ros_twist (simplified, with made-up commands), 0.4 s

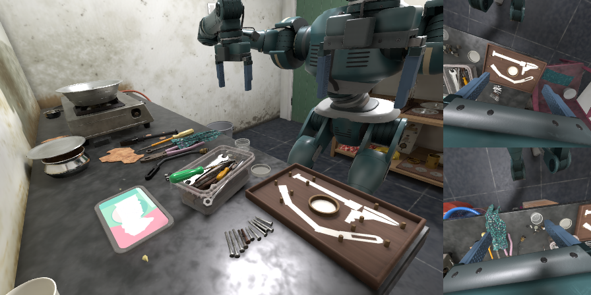R 364 -202 191, 0 0 -100, 0 100 0, 110. L 451 191 223, 0 0 -100, 0 100 0, 110. Base. Camera 864 334 330, -56 -71 -44, -75 65 -9

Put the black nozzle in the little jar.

right_twist: {linear: {x: 0.000, y: 0.000, z: 0.000}, angular: {x: 0.00, y: 0.00, z: 0.00}}
right_gripper: {position: 0.110}
left_twist: {linear: {x: 0.000, y: 0.000, z: 0.000}, angular: {x: 0.00, y: 0.00, z: 0.00}}
left_gripper: {position: 0.110}
cmd_vel: {linear: {x: 0.066, y: 0.117}, angular: {z: -0.087}}
